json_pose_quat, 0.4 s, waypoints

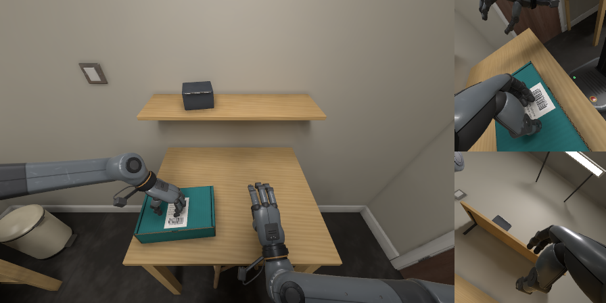R 428 -83 978, 92 11 -37, 36 5 93, 62, tips 17 7 124, 27 86 125, 6 86 125, -16 86 121. L 434 206 887, -9 16 -98, -12 98 17, 38, tips 17 -20 124, 26 -73 125, 6 -75 125, -15 -74 121. Base. Head 0 42. Camera 133 0 1442, 74 0 -67, 0 -100 0
{"right": {"position": [0.428, -0.083, 0.978], "rotation": [0.375, 0.545, 0.621, 0.421], "gripper": 0.062, "thumb": [0.017, 0.007, 0.124], "index": [0.027, 0.086, 0.125], "middle": [0.006, 0.086, 0.125], "ring": [-0.016, 0.086, 0.121]}, "left": {"position": [0.434, 0.206, 0.887], "rotation": [0.041, 0.063, -0.994, -0.085], "gripper": 0.038, "thumb": [0.017, -0.020, 0.124], "index": [0.026, -0.073, 0.125], "middle": [0.006, -0.075, 0.125], "ring": [-0.015, -0.074, 0.121]}, "base": [0.000, 0.000, 0.000], "head": [0.000, 0.734]}

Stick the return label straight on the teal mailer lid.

{"left": {"position": [0.431, 0.206, 0.875], "rotation": [0.042, 0.063, -0.994, -0.085], "gripper": 0.037, "middle": [0.006, -0.074, 0.125]}, "head": [-0.002, 0.733]}
